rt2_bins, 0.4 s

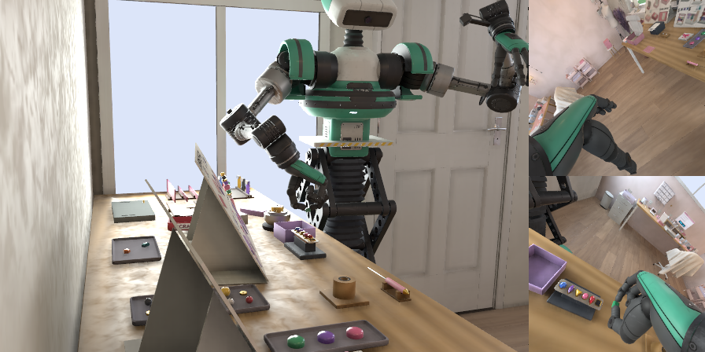R 491 -291 120, -1 0 -100, 0 100 0, 2, tips 18 34 106, 18 57 108, 6 44 64, -10 42 57, -21 41 52. L 434 275 439, 0 0 -100, -100 0 0, 96, tips 15 12 123, 21 -106 124, 4 -106 125, -13 -107 122, -28 -104 102. Base. Camera 1620 -643 391, -97 21 -15, 21 98 1

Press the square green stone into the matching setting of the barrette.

0 130 136 90 128 128 134 255 128 128 128 128 128 128 128 128 128 128 128 128 128 128 128 128 128 128 128 128 128 0 128 128 128 128 128 128 128 128 128 128 128 128 128 128 128 128 128 128
